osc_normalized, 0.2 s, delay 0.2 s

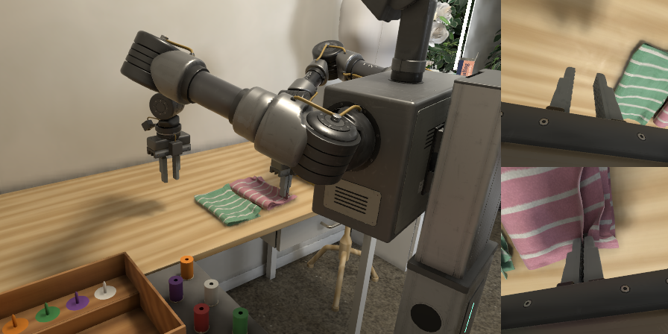R 421 -121 811, 6 2 -100, -11 -99 -3, 2. L 595 187 903, 0 0 -100, -13 -99 0, 26. Base. Camera -285 849 1392, 61 -69 -39, -74 -67 4

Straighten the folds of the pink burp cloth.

[-0.010, -0.044, -0.001, 0.087, -0.017, 0.000, 0.92, 0.000, 0.000, 0.000, 0.000, 0.000, 0.000, 0.54, 0.000, 0.000, 0.000]
